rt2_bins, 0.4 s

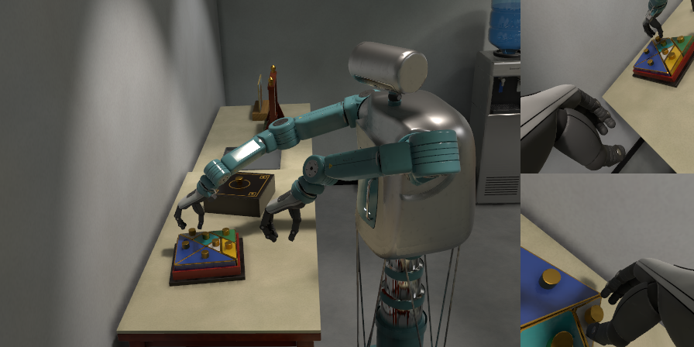R 685 -190 102, 0 -1 -100, 96 -27 1, 42, tips 15 19 124, 21 75 125, 4 76 125. L 421 271 301, 0 0 -100, -94 35 0, 28, tips 15 -25 124, 21 -68 125, 4 -68 125. Base. Camera 552 1497 1032, -6 -91 -41, -99 9 -6

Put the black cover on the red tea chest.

0 103 82 152 129 128 128 134 128 128 128 128 128 128 128 128 128 128 128 128 128 128 128 182 128 128 128 128 128 128 128 128 128 128 128 128
